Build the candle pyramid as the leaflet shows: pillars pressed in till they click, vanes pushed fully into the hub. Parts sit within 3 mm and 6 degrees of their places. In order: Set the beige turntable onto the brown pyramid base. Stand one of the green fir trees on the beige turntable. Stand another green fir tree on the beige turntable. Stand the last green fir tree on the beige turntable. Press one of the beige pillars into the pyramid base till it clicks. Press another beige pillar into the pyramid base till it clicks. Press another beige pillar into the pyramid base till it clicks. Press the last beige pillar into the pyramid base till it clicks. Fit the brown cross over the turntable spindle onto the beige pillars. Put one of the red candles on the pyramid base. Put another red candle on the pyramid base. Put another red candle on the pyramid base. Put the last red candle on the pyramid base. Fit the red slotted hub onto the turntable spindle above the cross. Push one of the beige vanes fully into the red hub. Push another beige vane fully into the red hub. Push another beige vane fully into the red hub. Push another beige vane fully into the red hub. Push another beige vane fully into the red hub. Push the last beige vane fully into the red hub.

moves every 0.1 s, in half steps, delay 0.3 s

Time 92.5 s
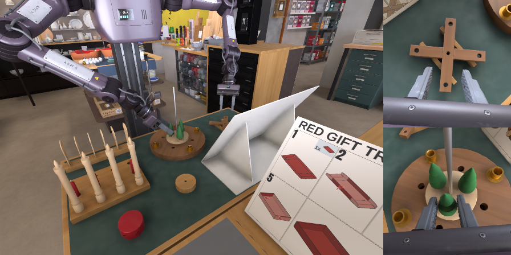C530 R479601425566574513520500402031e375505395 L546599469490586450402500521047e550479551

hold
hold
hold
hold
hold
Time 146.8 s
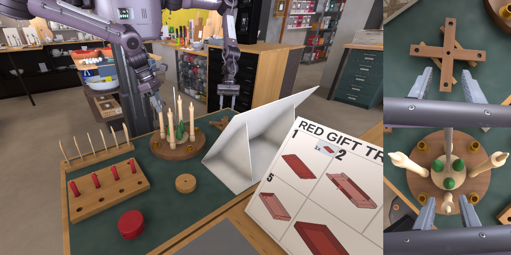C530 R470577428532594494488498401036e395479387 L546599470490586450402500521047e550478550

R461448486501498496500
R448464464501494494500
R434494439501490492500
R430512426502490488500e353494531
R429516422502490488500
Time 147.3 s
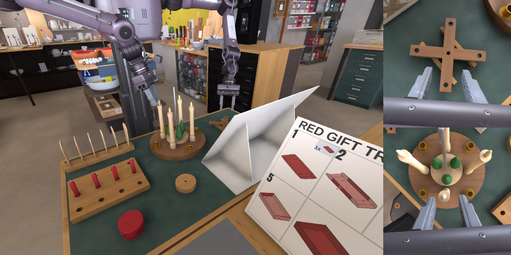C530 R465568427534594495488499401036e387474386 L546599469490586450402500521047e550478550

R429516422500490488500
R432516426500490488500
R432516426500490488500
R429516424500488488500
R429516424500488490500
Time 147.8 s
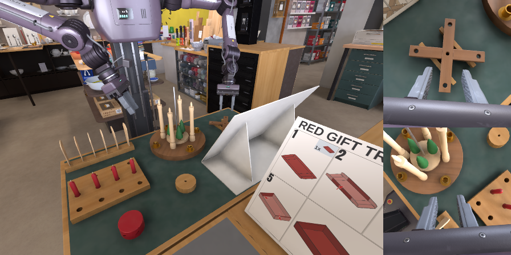C530 R446569407544590499497501400030e349472395 L546599469490586451402500521047e550478550

R429516424502490490500
R429516422502490488500
R431514424500490488500
R432514426500490488500
R431514424500490488500
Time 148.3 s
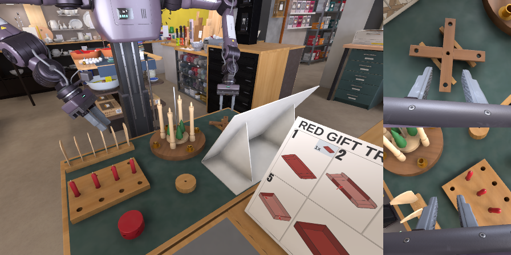C530 R427574386553584505508501400030e332473408 L546599469490586451402500521047e550478550

R434514425500490490500
R437514431500490490500
R449510445501492492500
R464506463501496494500
R481502481499498496500
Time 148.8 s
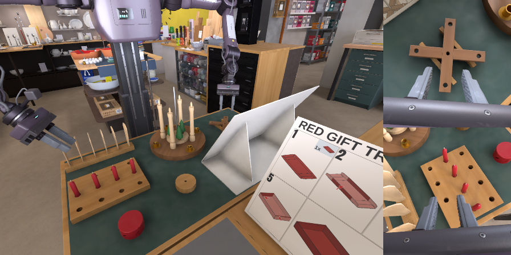C530 R405578362563577512519500402030e334474407 L546599469490586451402500521047e550478550

hold
hold
hold
hold
hold
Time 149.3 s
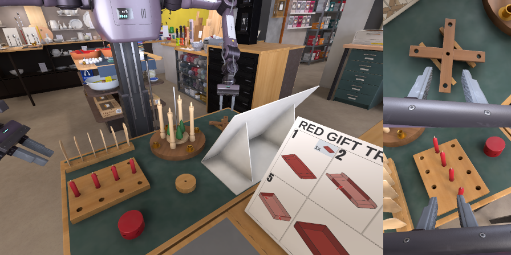C530 R398580355565574515522500403030e337476404 L546599469490586451402500521047e550478550

hold
hold
R500498502
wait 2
L498516498
L497534494
L495542495
L497542494
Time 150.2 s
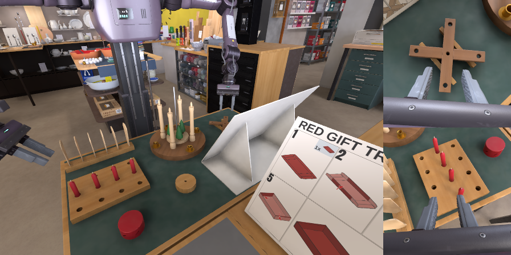C530 R399580355565574514522500402030e337476404 L546600469490586450402500521047e550479549

L497538496
L497530496
L500516500
hold
hold
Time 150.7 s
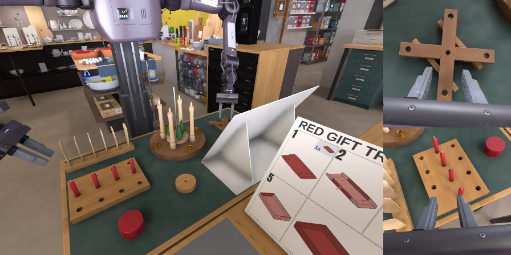C530 R399580355565574515522500402030e337476404 L545611467490586451402500521047e552486541

L498498502502500500460
L498498500502500500460
L500498500500500500460
hold
L500500502500500500460
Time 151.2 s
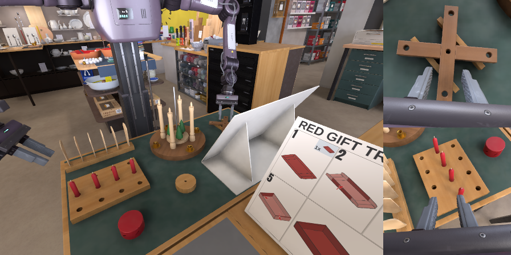C530 R399580355565574514522500402030e337476404 L545612467490587451402500521047e552486540

L500500502500500500471
hold
hold
hold
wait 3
L498482502
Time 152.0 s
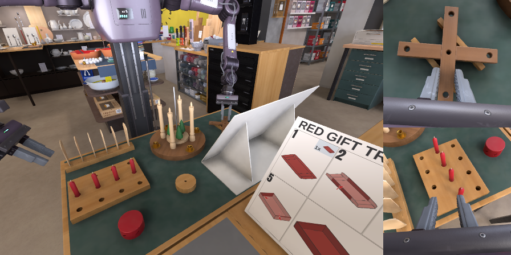C530 R399580355565574514522500402030e337476404 L545612467490587451402500521023e552486540

L498462502
L491450495
L478444487498500500500
L462434476
L450428465
L447424462
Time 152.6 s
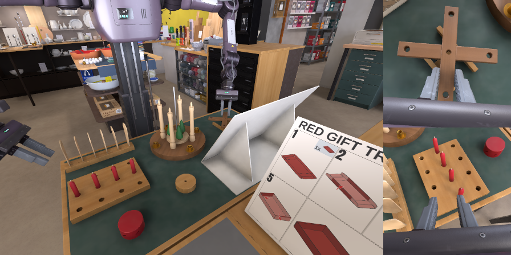C530 R399580355565574514522500402030e337476404 L543602465490587451402500521023e551481546

L448422464
L452418465
L454418467
L457418468
L452418467
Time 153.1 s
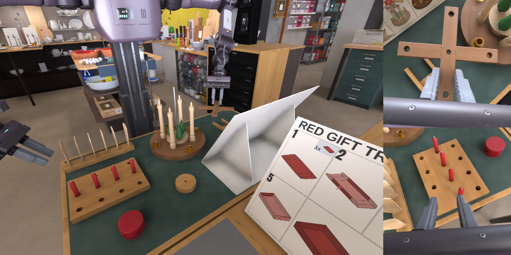C530 R399580355565574515522500402030e337476404 L529580455490587451402500521023e550476550

L444424466
L438432465e518492449
L430440464
L424446465
L420452466
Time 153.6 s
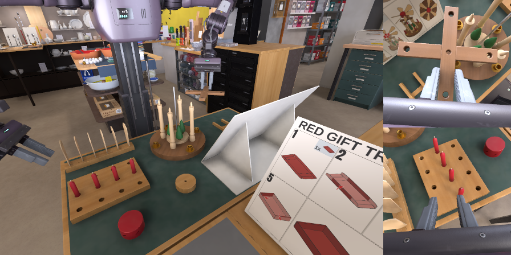C530 R399580355565574514522500402030e337476404 L514559446490586451402500521023e552474544

L420454466
L424458467
L433468474502502500500e495478391
L457492484
L483512495
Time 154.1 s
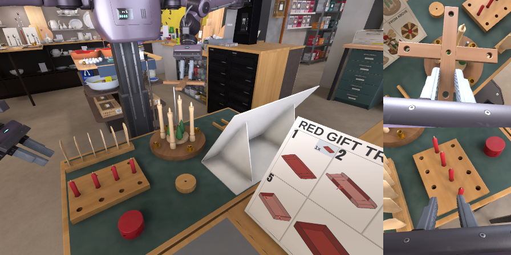C530 R399580355565574515522500402030e337476404 L492546436490586451402500521023e556472517

L496514503
L501504506
hold
hold
hold
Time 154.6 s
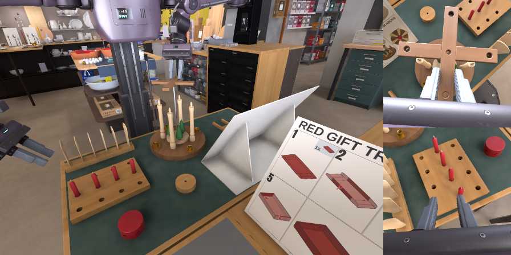C530 R399580355565574514522500402030e337475404 L486546433490587452402500522023e555471508

L500504502498498500500
L503508504
L503510504498500500500
L501510504
L501510504
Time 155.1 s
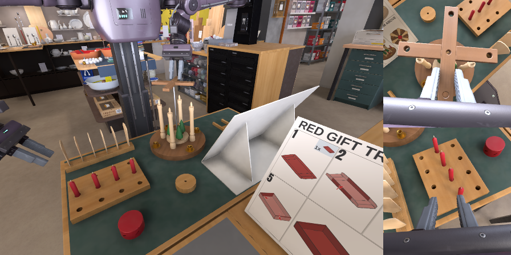C530 R398580355565574515522500402030e337475404 L486547433490587451402500521023e555472507

L500508502
L500510502
L501510504
hold
L501500504
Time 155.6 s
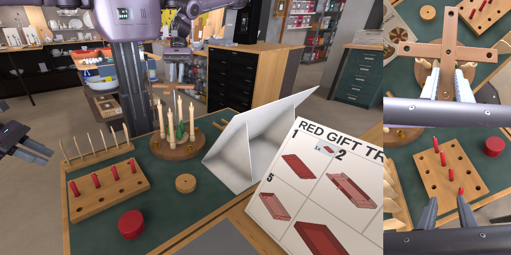C530 R399580355565574515522500402030e337475404 L486550433490586451402501521023e555474508

hold
hold
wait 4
L503514504
L503532504
L501542504
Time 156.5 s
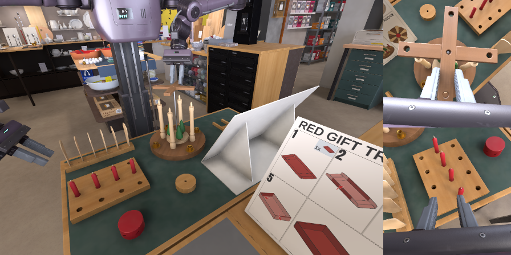C530 R399580355565574515522500402030e337475404 L486551433490587451402500521023e555474509

L501544504
L501538504
L501528504
L501520504
L501516504
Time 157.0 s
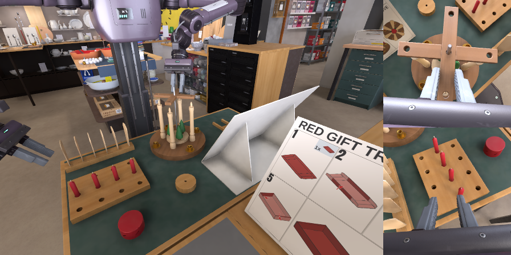C530 R399580355565574515522500402030e337475404 L487562433490587451402501521023e554480510

L500516502
L500516502
L501514504
L501512504
hold
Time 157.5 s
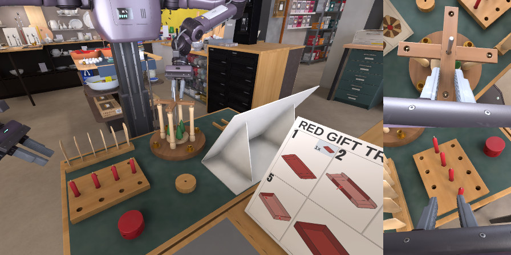C530 R399580355565574514522500402030e337475404 L487567433490587451402500521023e554483510

hold
L500500502
hold
L501500504500500500523
hold
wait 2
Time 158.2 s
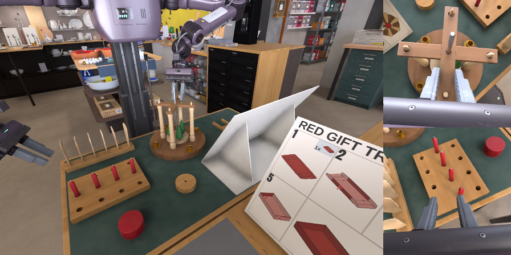C530 R399580355565574515522500402030e337475404 L487569433490587451402500521023e554484510

hold
hold
L500494502
L501478506e501484496
L496462511498500500484
L471460509494500501500
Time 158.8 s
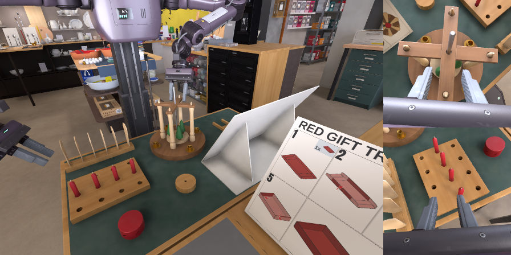C530 R399580355565574515522500402030e337475404 L487569433490587451402500521046e554484510

L441470499490500502500
L421490474486500502500
L417510448486500502500
L430520426490502504500
L446524413494504503500e457524418
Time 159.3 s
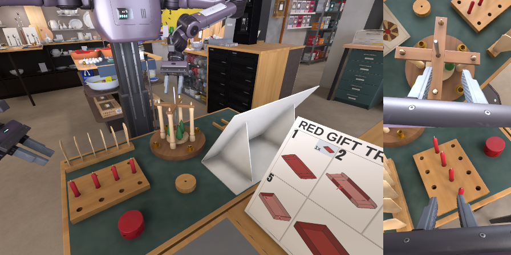C530 R399580355565574514522500402030e337476404 L480561434489584447402500521046e553482506

L461526407496506501500e454516424
L469530408500508500500e453514432
L474538409504508499500
L478544408506508499500
L478552412508510499500
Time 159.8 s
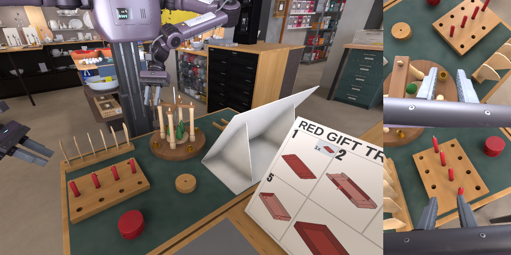C530 R399580355565574515522500402030e337475404 L461568410486580442403501524030e539492479

L479558418512512496500
L483564428514512496500
L485566442512510496500
L490554461508506497500
L495536479504504499500
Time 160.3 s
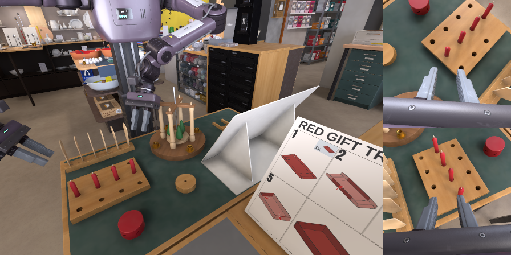C530 R399580355565574514522500402030e337475405 L453583385483585451406500533030e519497463

L503518493
L504504501
hold
hold
L499512496500500498500
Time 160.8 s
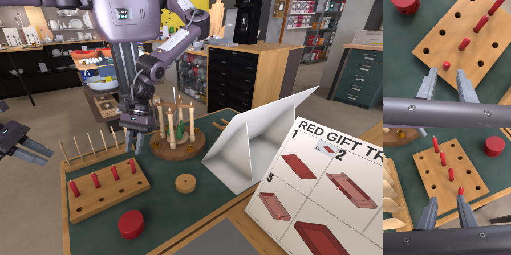C530 R398580355565574514522500402030e337475405 L451594377482588456407500538030e510500459

L496526490
L494532487
L494530487500500500500
L496528490
L497520492
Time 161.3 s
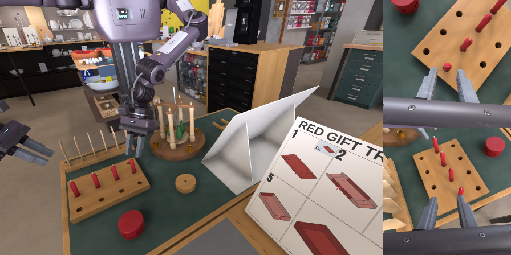C530 R399580355565574515522500402030e337475405 L450598375483588456407500538030e505503458

L497510496
hold
L503498504
L503498504500500500470
hold
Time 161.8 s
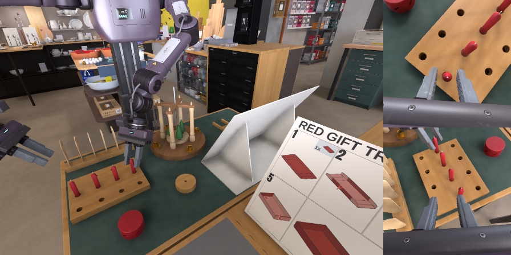C530 R399580355565574515522500402030e337475405 L449604372483588456407500538030e498505458

hold
hold
hold
hold
hold
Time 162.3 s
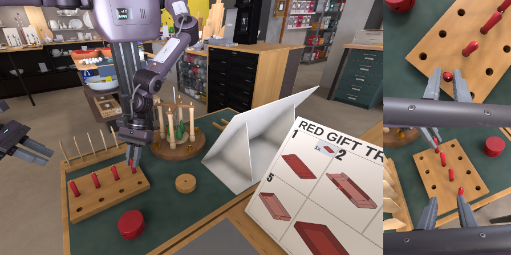C530 R399580355565574515522500402030e337475405 L449604372483588457407500538013e498505458

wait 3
L501496506
hold
L503498504
hold
hold
R505508495500494500500 L501478504
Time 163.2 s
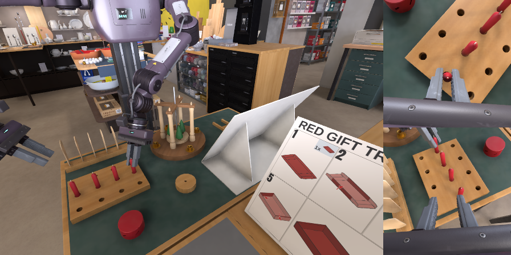C530 R399580355565574515522500402030e337475405 L449604372482588456407500538013e499505458

R510520486500488500500 L507460505
R517532477502480498500 L529454506504502499500
R520542473502474498500 L554456508508506497500
R522544470502474498500 L575456513510508496500
R520542475500478498500 L585454523512508496500
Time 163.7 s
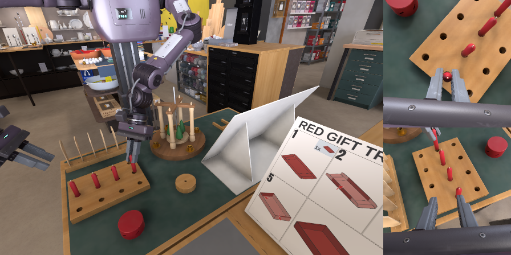C530 R400585351564573521531500405030e345479398 L452597373483589457408501538012e504501458

R519530491500486498500 L586450535512508496500
R513518506 L586450543511510494500
R505508509498500500500 L583452550509510495500
R501500506498500500500 L581456554508510497500
L584466560508510497500
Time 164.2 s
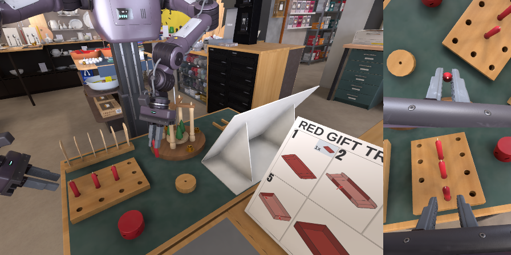C530 R406595345561572533547501412030e364490392 L472586378484593466410500544012e518492460

L585478564506508499500
L583490566502508500500
L579500567500508500500
L572514572498508502500
L563526577495508505500
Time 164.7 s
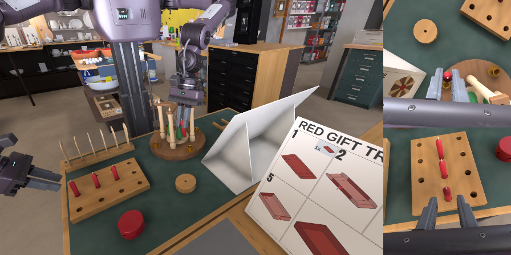C530 R406596346561572533547500412030e364492392 L495577393484595473415500552013e536483472

L544534586491506505500
L522534592489506506500
L499530595489504508500
L483524596489504508500e517506582
L472516591491502507500
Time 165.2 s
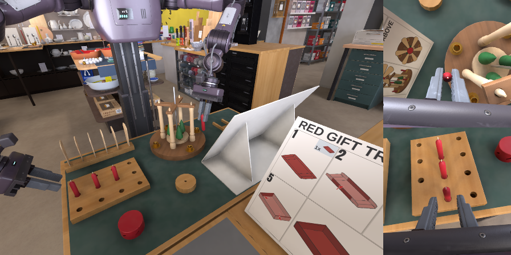C530 R406596346561572533547500412030e364492392 L512583414479593470419501558013e550483494

L467510576493502507500
R500498502 L477518550
L491524522498500502500
L499518506
hold
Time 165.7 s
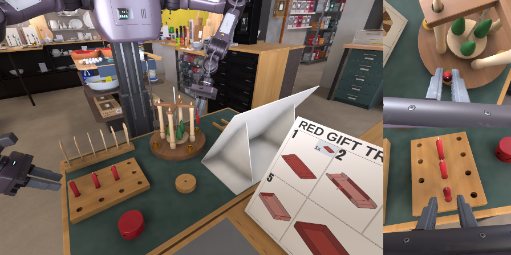C530 R406595346561572532547500412030e365492392 L507588437472589463420500560013e555484518

hold
L499498504
hold
hold
R501496504
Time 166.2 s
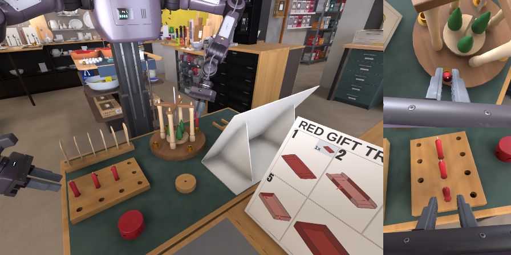C530 R406596346561572533547500412030e365492392 L506591438472588463420500560013e554486519

L500500500
hold
hold
hold
L499502504
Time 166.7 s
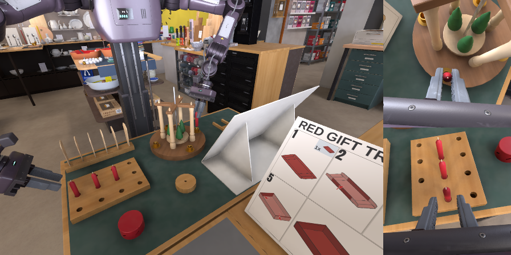C530 R406595346561572533547500412030e365492392 L506592438472588463420500560013e554486519

L498506502
L498508502
L500508502
L500510502
L500510502
L501510504
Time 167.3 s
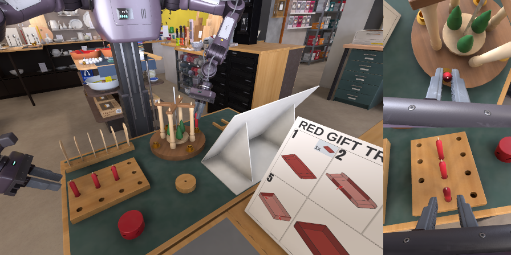C530 R406595346561572532547500412030e364492392 L506593438472588463420500560013e554487518

L501510504
L500510502
L500510502
L500510502
L498508502
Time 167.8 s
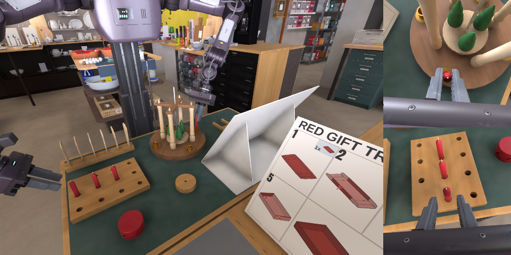C530 R406595346561572533547500412030e364492392 L506597438472588463420500560013e554489517

L499504504
hold
hold
R501498504 L500498502498500500518
R509506509
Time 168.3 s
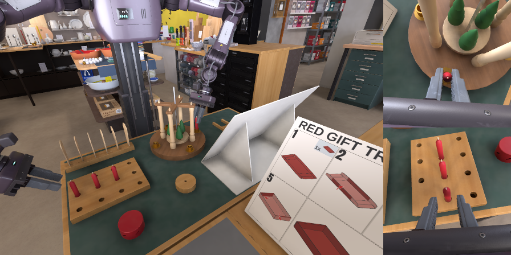C530 R406595346561572533547500412030e364492392 L506599438472588462420500560013e553490517

R518518513
R523524517 L500500502
R523526517
R520522513
R516516514
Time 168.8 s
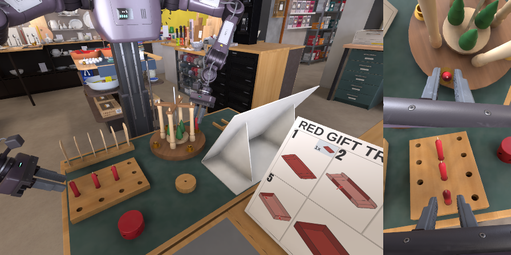C530 R409599348561572533547500412030e366494392 L506599438472588462420501560031e553490517

R507508509
hold
hold
R501496504500500500470
hold
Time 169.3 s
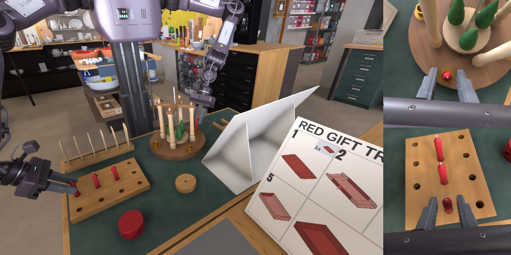C530 R413603350561572533547500412030e368497393 L506599438472588462420500560031e553490517

hold
hold
hold
hold
hold
hold
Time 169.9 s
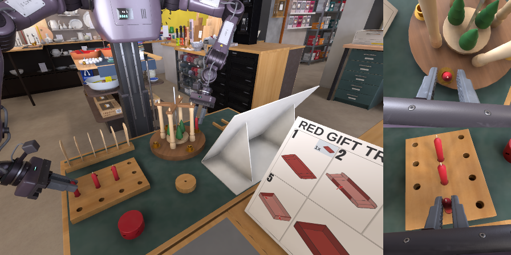C530 R413603350561572533547500412013e368497393 L506599438472588462420500560031e553490517

R500478502 L506480511
R506458501 L511460519502502500540
R531454501498500500500 L518446526503514495540
R561460503496500503500 L523438531505524491540
R585468515499498504500 L527438530504530489540
R596476530499496504500 L527442528506534489540
R596484546496494503500 L527442528508536489540e505458505
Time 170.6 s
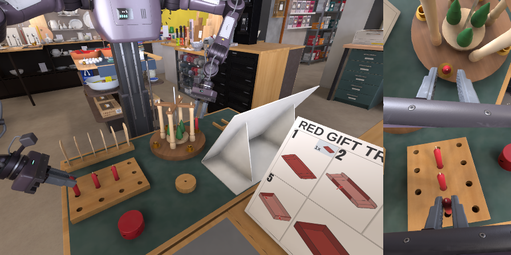C530 R416597350561572532547500412013e365491392 L508591441472589464423501564031e555485522

R590490559498494502500 L527440528508536489531e504460499
R586494570498492502500 L525440529506534489500
R580496575498490500500 L525440529506534489500
R578496575500488500500 L525440529508536489500
R581500577500484500500 L527440528508536489500
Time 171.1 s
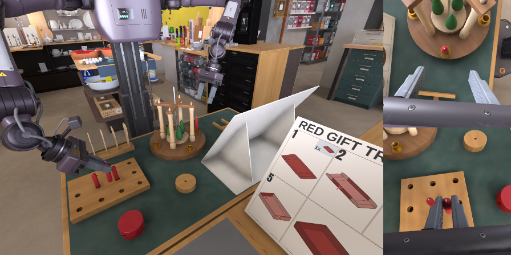C530 R443592360557575534551500414013e371485388 L516573449473594479450504586072e556472528

R580500575500482500500 L528440526508536489500
R580496575500482500500 L526442526508534489500
R582494572502480498500 L520450523506528489500
R584492570502478498500 L515460518505522491500
R583490566502474498500 L508478511503512495500
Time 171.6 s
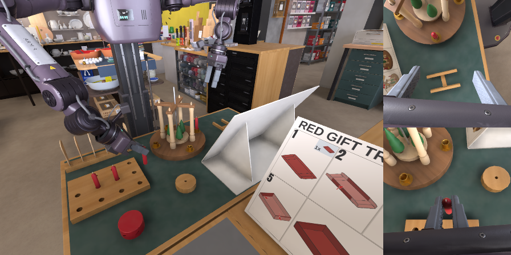C530 R467591380551575541563500422013e383487387 L524556456479597494482502598084e555465529

R585488564502472498500
R580488558504474497500
R571488552504476497500
R546502533502482498500
R519518515500492498500
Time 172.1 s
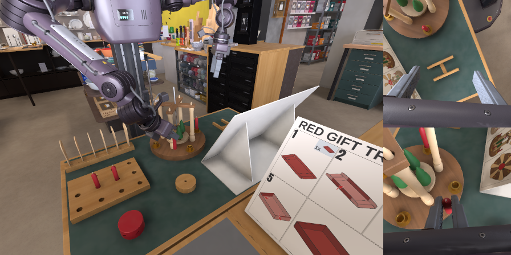C530 R488589397542574553578500437013e403488389 L527549459483599499495500600084e555463530

R501514506
R496502501
hold
hold
hold
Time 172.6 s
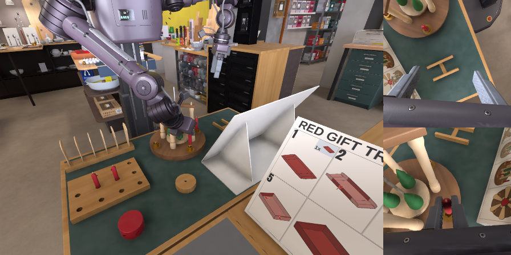C530 R500591405536572559586500448013e417492395 L527549459483599499495500600084e555463529

hold
R496500501 L496498501
R494500499 L494498499
hold
hold
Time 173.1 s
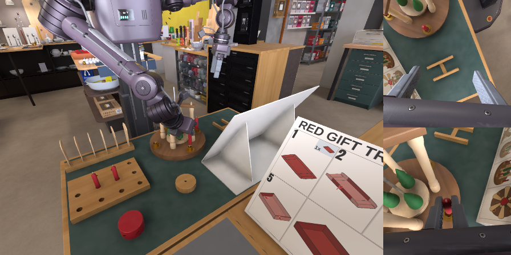C530 R500591405536572559585500448013e417492395 L527550459483599499495500600084e555463530

hold
hold
R496500503
R496504503502498500500
R496508501
R496508501500500500500
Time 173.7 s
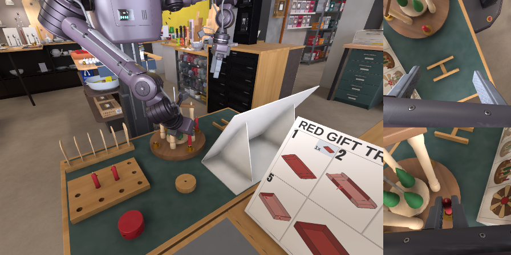C530 R500591404536572559585500448013e417492395 L527550459483599499495500600084e555463529

R496508501
R496508503
R496510503
R496510501
R496510503
